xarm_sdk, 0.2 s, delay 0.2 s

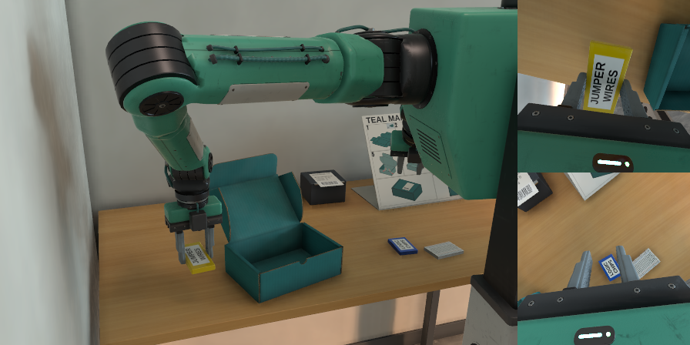R 387 28 214, 52 -16 -84, -28 -96 0, 36. L 177 573 116, 0 0 -100, 29 -96 0, 49. Base. Camera -785 533 649, 93 -9 -34, -10 -99 0
right.set_servo_cartesian([386.7, 28.1, 213.5, 179.8, -32.7, -16.3])
right.set_gripper_position(279)
left.set_servo_cartesian([176.7, 572.5, 115.8, 179.8, -0.2, 17.0])
left.set_gripper_position(379)
base.move(0.0, 0.0, 0.0)

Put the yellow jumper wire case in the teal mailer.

right.set_servo_cartesian([386.5, 28.2, 213.6, 179.8, -32.7, -16.3])
left.set_servo_cartesian([157.7, 486.8, 121.7, 179.6, -0.1, 21.1])
left.set_gripper_position(306)
